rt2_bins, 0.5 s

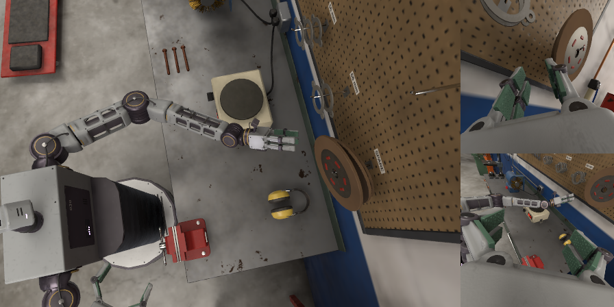R 349 -208 568, 53 75 -40, 79 -61 -9, 112. L 906 102 392, 85 -37 38, -53 -54 65, 40. Camera 637 -125 1424, 4 21 -98, 98 -20 0

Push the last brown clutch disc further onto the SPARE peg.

0 128 128 128 128 128 128 0 69 167 122 128 128 128 164
